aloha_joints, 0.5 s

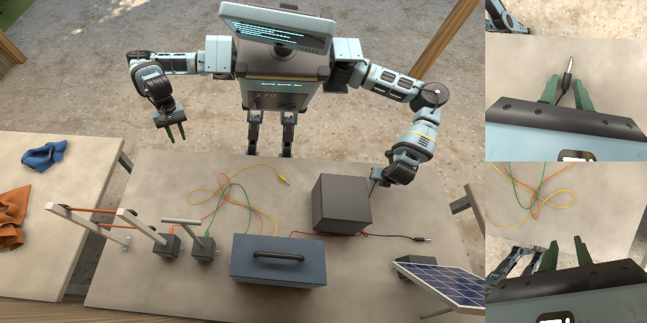R joints 75 90 -27 130 99 -88 16, 388 -381 230, 31 15 -94, 43 -90 0, 31. L joints 114 71 -108 99 93 -93 -164, 389 460 15, -37 7 -93, 20 98 0, 31. Torso joints 422. Base. Camera 919 -63 997, -50 -7 -86, -9 100 -2
[1.995, 1.236, -1.879, 1.723, 1.626, -1.625, -2.861, 0.29, 1.312, 1.565, -0.478, 2.264, 1.727, -1.536, 0.282, 0.29, 0.422, 0.000, 0.000, 0.000]

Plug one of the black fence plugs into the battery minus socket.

[1.994, 1.242, -1.878, 1.730, 1.622, -1.615, -2.860, 0.00, 1.313, 1.562, -0.477, 2.264, 1.726, -1.540, 0.284, 0.29, 0.422, 0.000, 0.000, 0.000]
